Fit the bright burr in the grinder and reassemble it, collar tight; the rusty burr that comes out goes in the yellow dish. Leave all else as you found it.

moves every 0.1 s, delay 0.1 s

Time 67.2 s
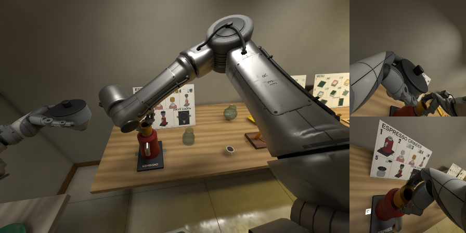C540 R465598352500600500536500593052t513516634i526583635m507584635r489544565e538513339 L405568338592515537537500407098t509507633i525391635m507393635r489394632e348560211 E487539

R502499499500448501500t501523496i499489498m500490498r500501497e551508507 Lt499457501
R502499499500448501500t501519497i499491499m500492498 Lt499457501
R501499499500448501500t501518498r500501498e548510502 Lt499457501
R502499499500448501500t501518498r500502499 Lt499457501
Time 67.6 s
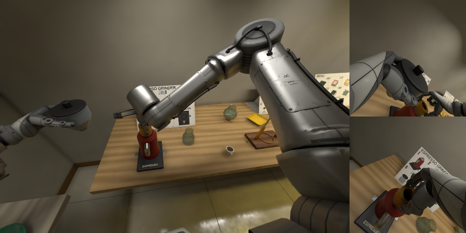C540 R465598352501600500459500591053t513515634i526584635m507585635r489545561e559515342 L405569338592515537537500407098t509507633i525391635m507393635r489394632e347561211 E487539

R502499499499448501500t501523496i499489498m500491498e529497495 Lt499457501
R502499499499454501500t502526495i498487498m500489498 Lt499457501r501505501
R502499499499465501500t502527494m500488497e496476490 Lt499457501
R501499499499473501500t502528494i498486498m500487497e483469488 Lt498457501
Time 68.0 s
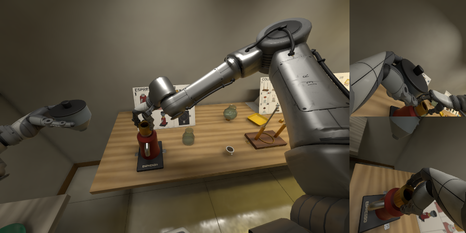C540 R465598352501600500408501540053t513516634i526584635m507585635r489547560e571514340 L405569338592515537537500407098t509507633i525391635m507393635r489394632e347561211 E487539

R501499500500477501500t502528494i498485497e481474490 Lt498457501
R501499501501477501500t502528494e494502502 Lt498457501
R500499500501473500500t502527494e511543518 Lt498457501i499520503
R501499500500468499500t502528494i498487498 Lt498457501
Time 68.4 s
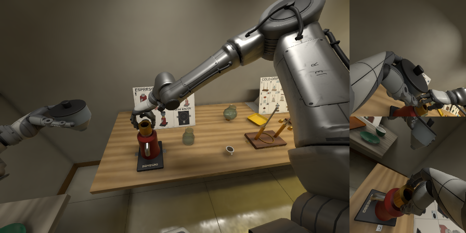C540 R465598353500600501400500503052t513516634i526584635m507584635r489547560e567506337 L405569339592515537537500407098t509507633i525391635m507393635r489394632e348561211 E487539

R502499501499465500500t502528494m500489497 Lt498457501
R501499500499459500500t502527495 Lt498457501
R501499499499452500500t502525495 Lt498457501
R501499499499448499500t502525496e456535510 Lt498457501
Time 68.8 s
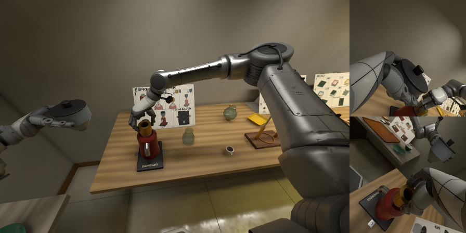C540 R465598352500600501412500452052t513516634i526584635m507585635r489547560e568529345 L405569338592515537537500407098t509507633i525391635m507393635r489394632e347561211 E487539

R501499499500447499500t501524496 Lt498457501
R500499499500448499500t501524496e446515500 Lt498457501
R501499499500452499500t501518497i499490498m500491498 Lt498457501
R501499499500469499500t500506500i500497500m500497500 Lt498457501
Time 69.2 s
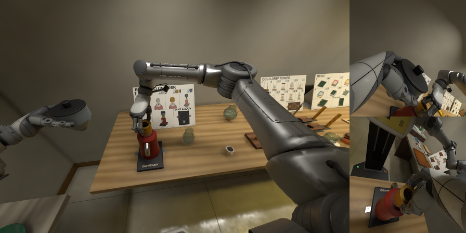C540 R465598352499600500472500404052t513516634i526584635m507585635r489547560e550540347 L405569338592515537537500407098t509507633i525391635m507393635r489394632e347560211 E487539

Rt500500499i500501500m500501500 Lt498457501
Rt500499500 Lt498457501
Ri499501500m500501500 Lt498457501
Ri500501500m500501500 Lt498457501
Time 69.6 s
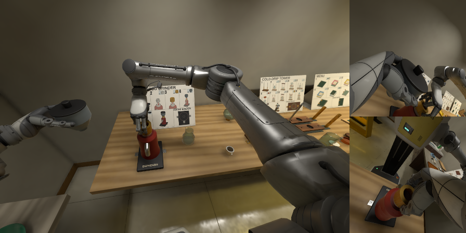C540 R465598352499600500499500400056t513514634i526586635m507587635r489547560e542541347 L405569338592515537537500407098t509507633i525391635m507393635r489394632e347561211 E487539

Rt500498500i500503500m500503500 Lt498457501
Rt499495500i500505500m500505500r500499503 Lt498457501
Rm500504500r500499506 Lt497457501
Rt500498500i499502500m500501500r500499506 Lt497457501
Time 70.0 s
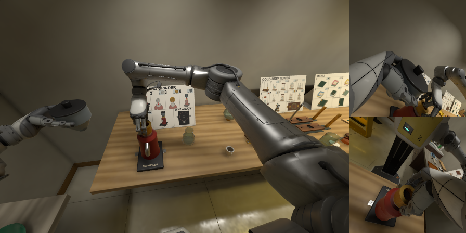C540 R465598352500600500498500400061t512512634i526589636m507590635r489546561e542541347 L405569338592515537537500407098t509507633i525391635m507393635r489394632e348561211 E487539

R501499499500503500500t500499500i499501500m500501500r500499506 Lt497457501
R501499499500521500500t500498500i500504500m500503500r500498505e518496501 Lt497457501
R502499499500541500500 Lt497457501r502505500
R503498500500550501500i500502500r500499502e548489501 Lt497457501
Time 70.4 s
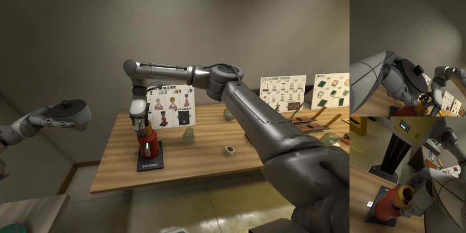C540 R465598352500600500485500401067t512509634i525592636m507593635r489544569e546540347 L405569338592515537537500407098t509507633i525391635m507393635r489394632e348561211 E487539

R503499500500552501500t500499500 Lt497457501
R502499499500552501500e543473493 Lt497457501r501506501
R501498498500551502500 Lt497457501i499520503
R501498498500545502500 Lt497457501
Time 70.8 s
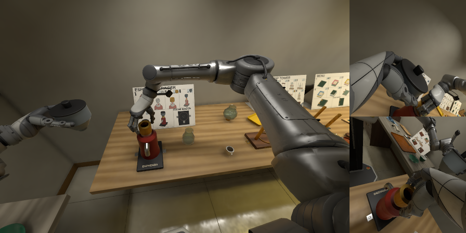C540 R465598352502600500421501439071t512507634i525594636m507594635r489543571e564532346 L405569338592515537537500407098t509507633i525391635m507393635r489394632e347561210 E487539

R502499499501537502500e508457486 Lt497457501
R502499500501534501500 Lt497457501
R502498498500532501500e494463486 Lt497457501
R502499496500529501500e505497497 Lt497457501
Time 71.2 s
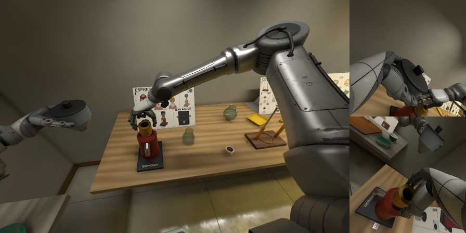C540 R465598353501600500400501494071t511507634i525594636m507595635r489543571e569513340 L405569338592515537537500407098t509507633i526391635m507393635r489394632e347561211 E487539

R502500497500528501500e515528509 Lt497457501
R502500500501532501500 Lt497457501
R502499500501542501500 Lt497457501
R500499498501549501500 Lt497457501
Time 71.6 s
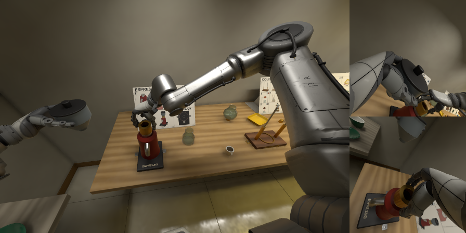C540 R465598352501600499412501547071t511507634i525594636m507595635r489543571e572519342 L405569338592515537537500407098t509507633i526391635m507393635r489394632e347561211 E487539

R499499498501551501500e467505506 Lt497457501
R500500499501551500500 Lt497457501
R501499499501551499500e450493500 Lt497457501
R501499499501552499500 Lt497457501
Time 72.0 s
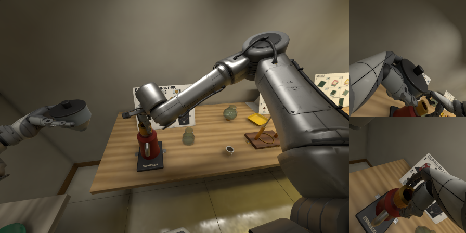C540 R465598352499600499460500592071t511507634i525594636m507595635r489543571e562521344 L405569338592515537537500407098t509507633i526391635m507393635r489394632e347561211 E487539

R501499499500552498500e444490493 Lt497457501
R501499498500552498500t500502500i500498500m500497500e445486488 Lt497457501
R501499498501552498500t501505500i500496500m500495500 Lt497457501
R501499498501544498500i500495500m500495500e459495488 Lt497457501
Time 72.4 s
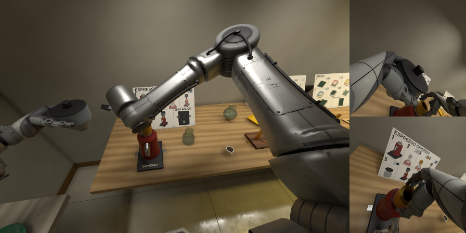C540 R465598352498600499536501593070t512508634i525594636m507594635r489543571e540516341 L405569338592515537537500407098t509507633i526391635m507393635r489394632e347561211 E487539

R502499498500524498500t500502500i500499500m500499500 Lt497457501
Rt501512499i500494500m500494499r500500499 Lt497457501
Rt500501500i500498500m500499500r500500501 Lt497457501
Ri500499500r500500501 Lt497457501
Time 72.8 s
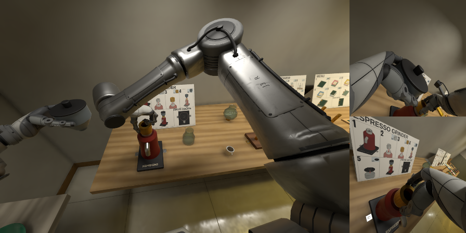C540 R466598352500600500570500571059t513514634i525589636m507589635r489543571e531515338 L405568338592515537537500407098t509507633i526391635m507393635r489394632e348560211 E487539

Rt500499500i500498500m500500501 Lt497457501
Ri500495500 Lt497457501
Rm500499500 Lt497457501
R501499499t500504500i500498500m500498499r500500499 Lt498457501
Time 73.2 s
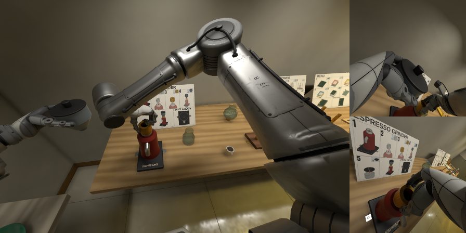C540 R466598352500600500570500572057t512513634i526585636m507587636r489543572e530515337 L405568338592515537537500407098t509507633i526391635m507393635r489394632e348560211 E487539

Rt501519498i499492499m500491498r500500497 Lt498457501
Rt503532493i499485497m499485496 Lt498457501
R501499499500492500500t503537490i498481496m499483495r500500497 Lt498457501
R501499500500472500500t503536491r500500497 Lt498457501
R502499500500455501500t503537490i498480496m500481495r500500497e534497507 Lt498457501
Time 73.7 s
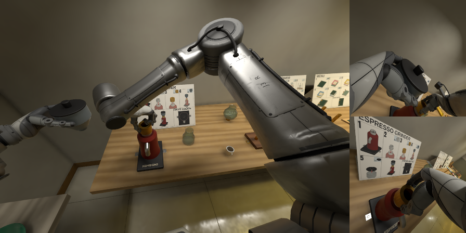C540 R466598352500600500562500579052t513517634i525584635m506585635r489544568e531514338 L405569338592515537537500407098t509507633i526391635m507393635r489394632e348560211 E487539

R502498500500449501500t503535491m500482495r500500497 Lt498457501
R502499500500448500500t502532492i499483497m500484496r500500497 Lt498457501
R501499500500448501500t502528494i499486498m500487497r500501497e550507507 Lt498457501
R502499499500448501500t501525495i499488498m500489498r500501497 Lt498457501
